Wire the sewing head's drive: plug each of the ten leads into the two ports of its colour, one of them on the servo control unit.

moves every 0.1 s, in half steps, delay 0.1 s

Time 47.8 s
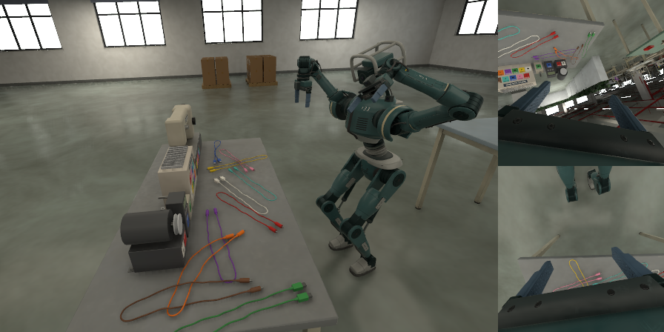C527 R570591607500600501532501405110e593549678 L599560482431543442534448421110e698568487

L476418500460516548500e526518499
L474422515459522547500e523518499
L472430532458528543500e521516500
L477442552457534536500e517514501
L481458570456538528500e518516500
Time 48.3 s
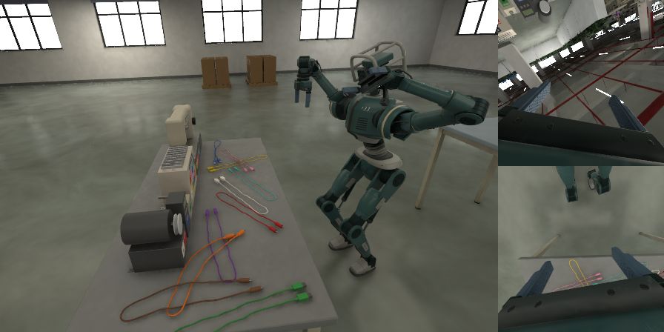C527 R570591607500600501531501405110e593549678 L592540486413487452545438436110e705572487

L488476583455542521500e519520497
L494494590451546514500e516528494
L500512591448546508500e513536491
L506528585445542504500e508544488
L509542577442540501500e502550485
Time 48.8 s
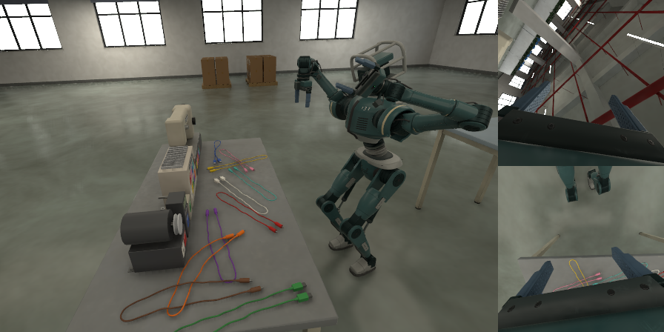C527 R570591607500600501531501405110e593549678 L591538509407463502532418453110e709579486

L511558573442538498500
L508578567439534495500
L507594563438532490500e484554482
R500500500 L506608556437530486500e477550483
L503618543437526483500e473544484
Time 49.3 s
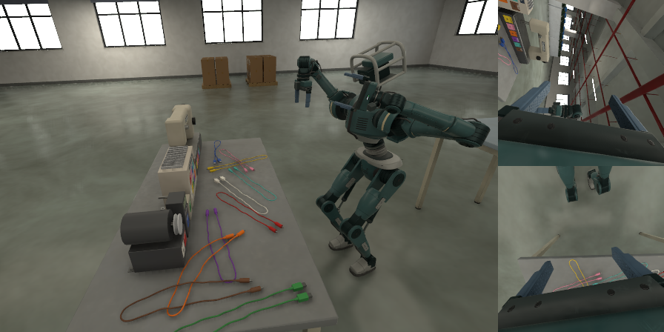C527 R570591607500600501532501405110e593549678 L593558528414483549518402498110e708593481

L502624533437524480500e468540485
L501628523438522478500
L502628509438518478500
L502624496440514478500e465524491
Re498496501 L501614486442512476500e464518492
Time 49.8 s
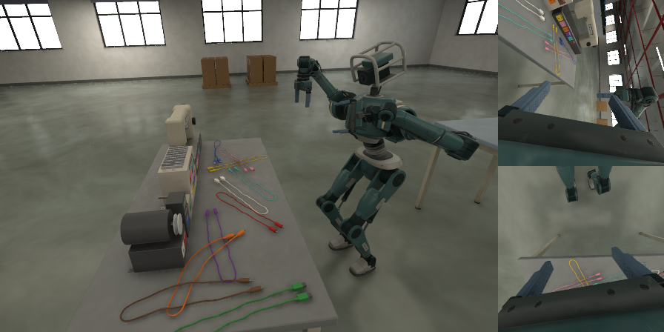C527 R570591607500600501532501405110e593548678 L594595533429537560504417556110e697605477

L500602476443508478500e462516491
L501592467446506478500e459516493
L503580460449504478500e461512495
L503566458452502481500e465508496
L500554457456498483500e463506498
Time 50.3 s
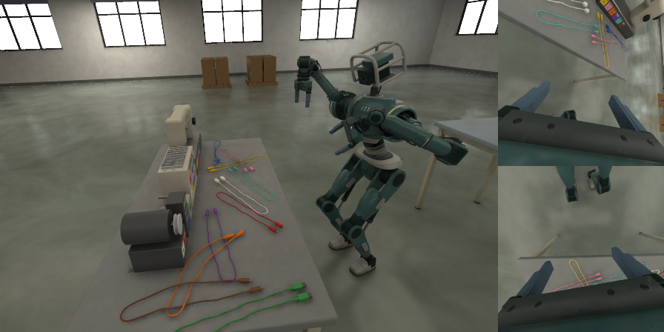C527 R570591607500600501532501405110e593549678 L594618525441572538496451587110e689608475

L500544457460496485500e469502498
L501534459464496486500
L502524463468498488500
L502516466472496490500
L502512472476496491500
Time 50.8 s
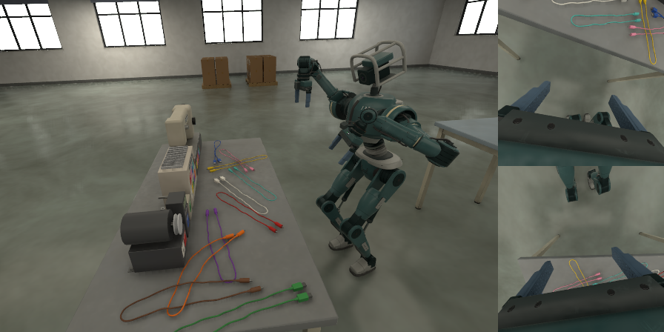C527 R570591607500600501532501405110e593549678 L594627514451587508489485598110e681609475

L501508477481496493500
L500506482485498495500
L501504489490498498500e499494498
L500500494
hold
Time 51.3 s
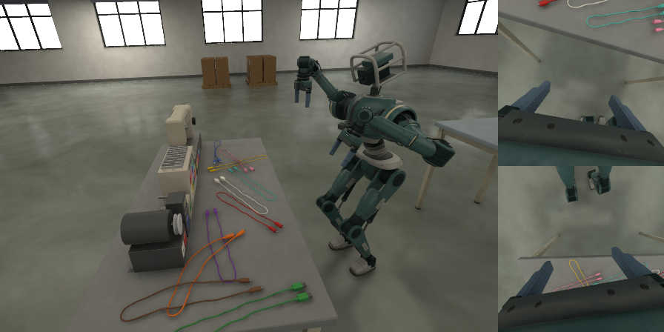C527 R570591607500600501531501405110e593549678 L594629509455589494486500599110e677609475

L500500500499500498500
hold
L500500500500500500500
B501500500
B505503498
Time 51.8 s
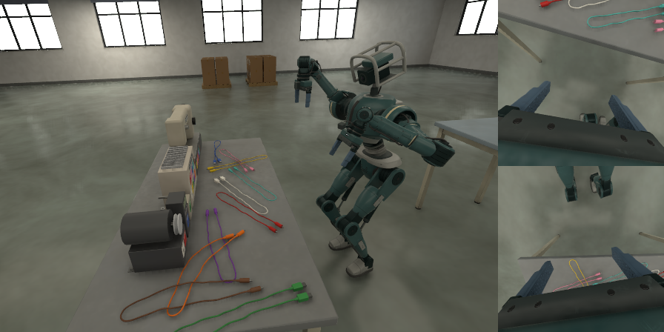C527 R570591607500600501532501405110e593549678 L594629509455589493486500599110e677609475

B513507496
B521511494
B529515492
B536519490
B542522488
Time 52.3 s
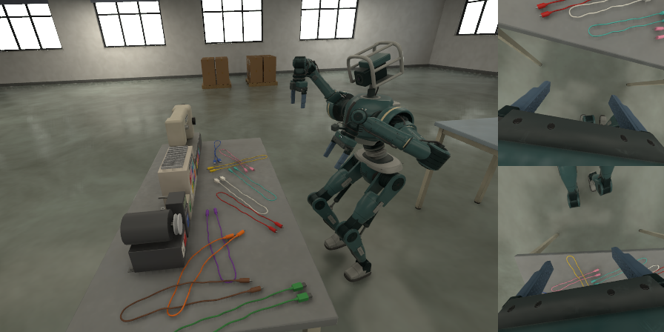C527 R560591600500600501529501404110e585549669 L582629501455589494488500599110e663609465

B547525486
B552527485
B556529484
B559530483
B560531482
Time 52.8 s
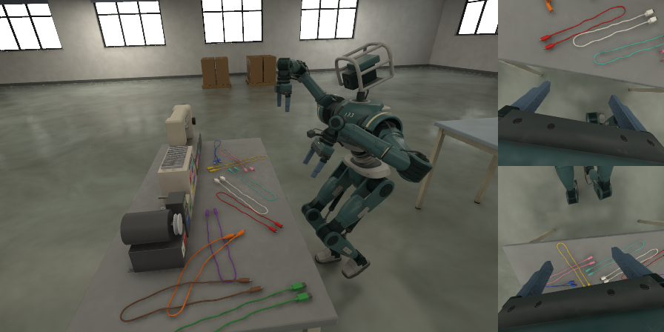C527 R539591585500600501524501403110e570549655 L555629485455589497493500600110e639609447

B560532482
B560531483
B559530483
B556529484
B552527485
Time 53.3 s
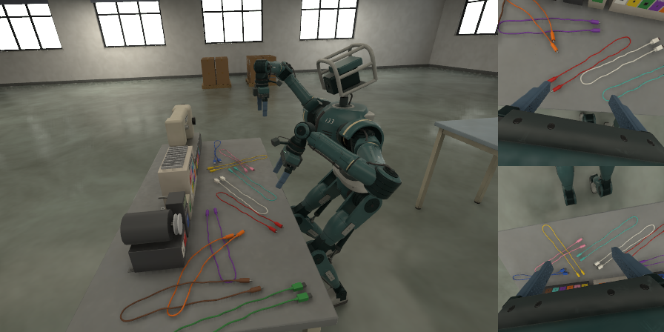C527 R511591568500600501517501402110e547549636 L520629467455589500500500600110e601609424

B547524486
L501500502 B542522487
B535519489
B528515492
B521511494
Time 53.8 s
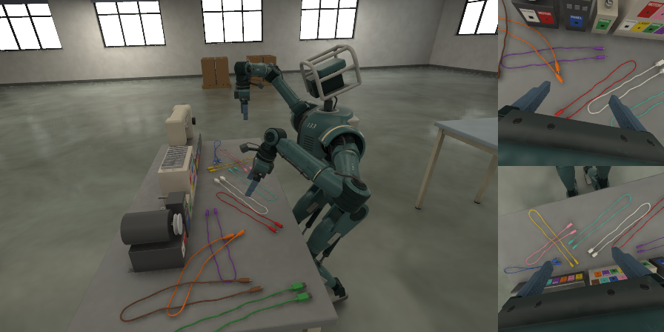C527 R490591557500600501513501401110e528549622 L495629455455589502505500600110e572609408

B514507496
hold
hold
hold
hold
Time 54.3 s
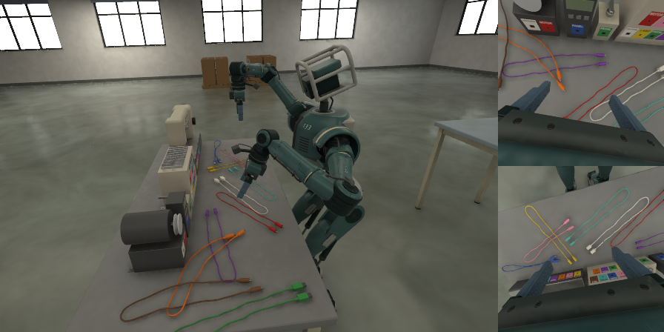C527 R486591555500600501512501401110e523549619 L490629454455589503506500600110e564609404

hold
hold
hold
R501504507500500500460 L497502508500500500460
R502512517500502500460 L492506521500500500460
R505526539500516497460 L481516548500504500460
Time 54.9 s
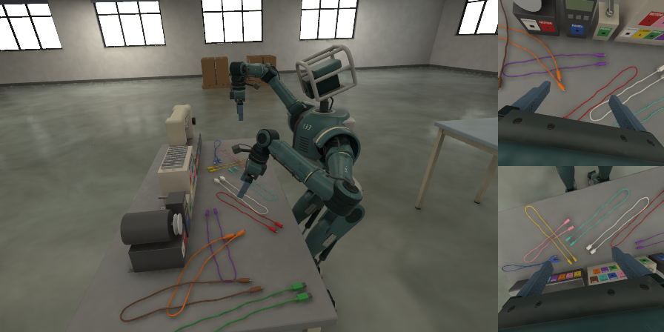C527 R486591556500600501512501401108e523549620 L490629454455589503506500600106e564609404

R505536554499532496460 L471524576500512503460
R505540557499550493460e521514548 L463532597501520504460
R507538553498566491460e523510541 L461534607501528507460
R504534547498572491461e522512540 L461536607502534509463
R504532544496576490500e511526546 L462534608504538510500
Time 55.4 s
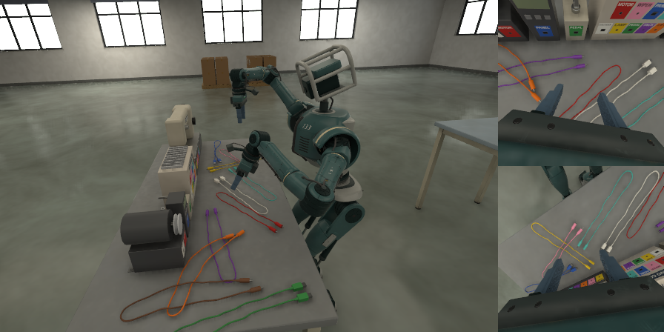C527 R488601570506600498468500405059e529554633 L480637478453587511524500597056e542617414

R502530541495578491500e507538550 L461534607505542509500
R500530540493578492500e509544553 L461534607505542509500
R499528538492578494500e515544551 L462536605505542509500
R499526538492578494500e521544551 L461534604505542509500
R499526538490578495500e522554552 L462536602507538508500
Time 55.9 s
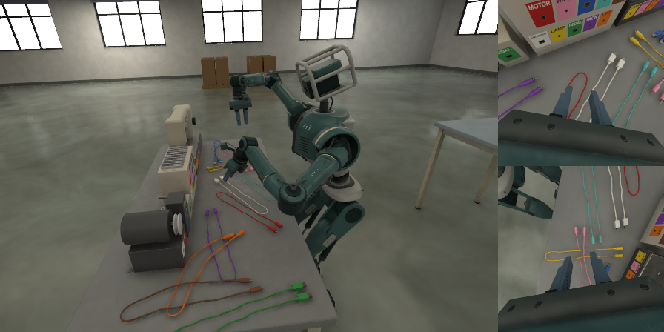C527 R488610581507599487413500451033e532565648 L470647508455583533559500581033e527625428

R499528538489578496500e527554551 L463538600507534508500
R497526540490578498500e531558550 L465542590505528506500
R499526541492578499500e535558546 L470546575504520505500
R499528544490576501500 L479544548503510503500
R499526544490576504500 L486536526501504502500
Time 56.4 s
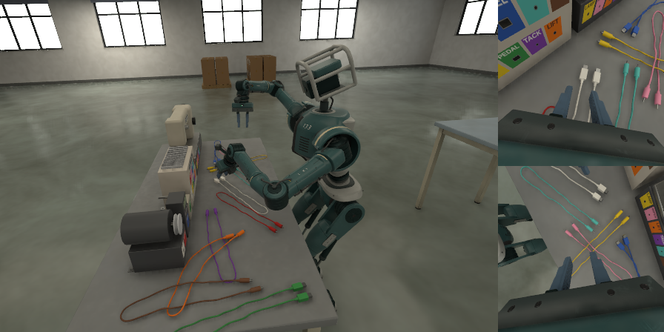C527 R488617592494597476403500523033e542581661 L460658532462579547578500563033e519631444

R500528545491576505500 L494524511
R501530550493576504500 L497514503
R502532554494574505500
R502534557495570507500
R504534555495562507500
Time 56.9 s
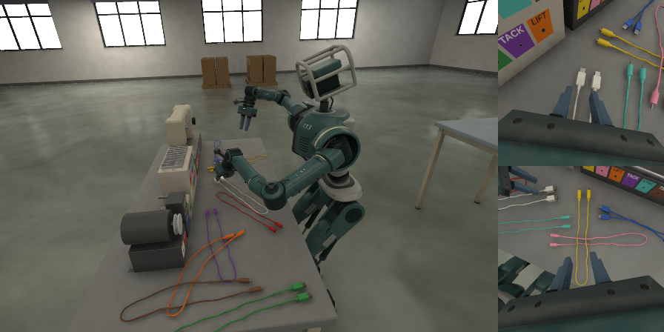C527 R488625604475594479436500577033e552595668 L459662534462579548578500562033e519633445

R504534553498550504500
R504530544500532503500 L500500500
R505524536500516500500
R503514521
R501508510
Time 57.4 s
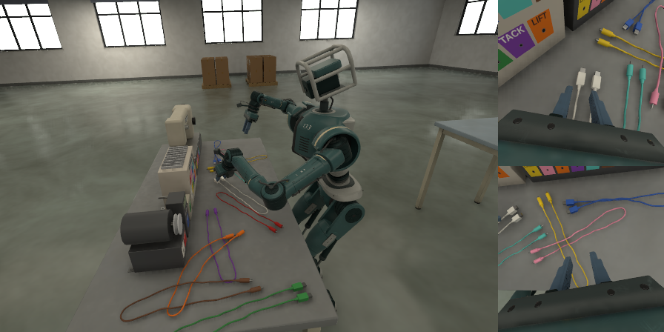C527 R489633618464593489472500596033e561611670 L459662534462579548578500562033e519633445

hold
hold
hold
L492500507
L485504516
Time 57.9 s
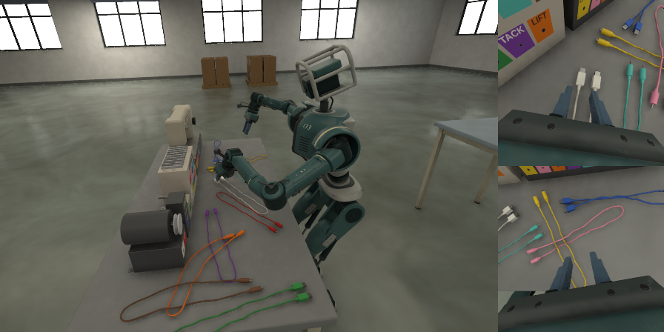C527 R489634618464593489471500596033e562611670 L459662534462579548578500562033e519633445

L477510525
L473518529
L477526523
L488532513
L494524505
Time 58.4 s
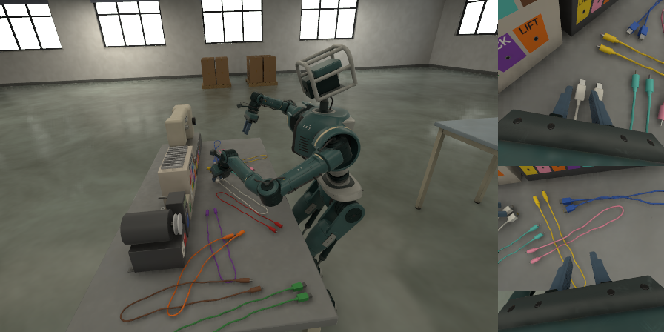C527 R489634618464593489471500596033e562611670 L453667540462579548578500562033e516634452

L498512501500500500467
L500504500
hold
hold
hold
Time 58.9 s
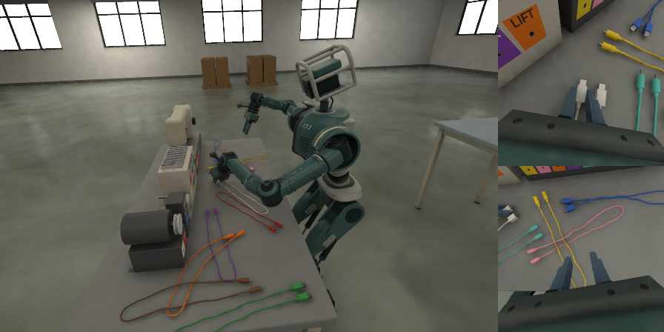C527 R489634618464593489471500596033e562611670 L452669541462579548578500562017e516635453

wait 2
L500490500
L500476497
L500450482500490500500
L501430462500476500500
L501432435500458500500
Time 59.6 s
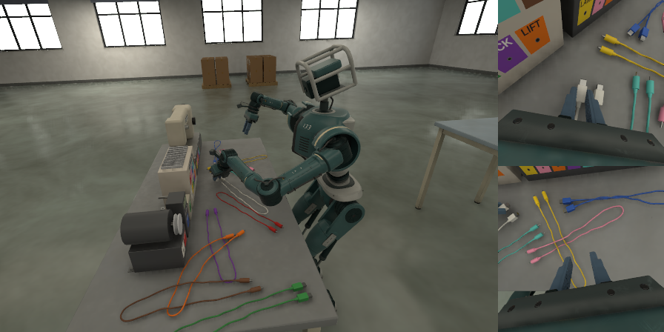C527 R489634618464593489471500596033e562611670 L452662538459579546575500566017e516631450

L501450414500444500500
L500470404500436500500
L502486400499432498500
L504500398499434498500
L502510400499436498500
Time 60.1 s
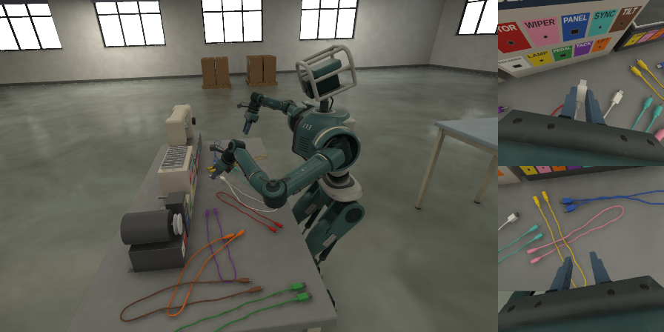C527 R489634618464593489471500596033e562611670 L453652516442579521534500594017e519629441

L496520408499446498500
L487528421500458500500
L475528447500474500500
L469524474499488498500
L475514490
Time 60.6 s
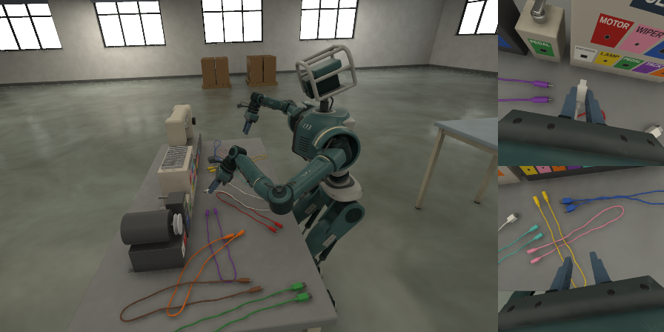C527 R489634618464593489471500596033e562611670 L450657494439579494490499600017e524631436

L487504498
L496500501
hold
hold
hold
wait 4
